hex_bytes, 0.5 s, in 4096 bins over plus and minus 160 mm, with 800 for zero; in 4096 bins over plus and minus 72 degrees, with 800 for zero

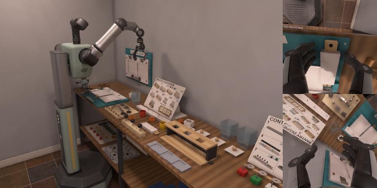R -14 338 2033, -1 100 0, -96 -1 26, 69, tips 0 -44 145, 23 43 146, 0 42 147, -23 43 147. L -640 763 2353, 3 100 -3, -55 4 83, 76, tips 0 48 145, 23 -46 147, 0 -46 146, -23 -46 147. Base. Camera 1619, 0 32 95, 100 0 0

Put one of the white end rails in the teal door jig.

8068037FF800800800759800800800800800800800800800800800800A4C6277F684B8157FE64B800800800800800800800800800800800800800800800
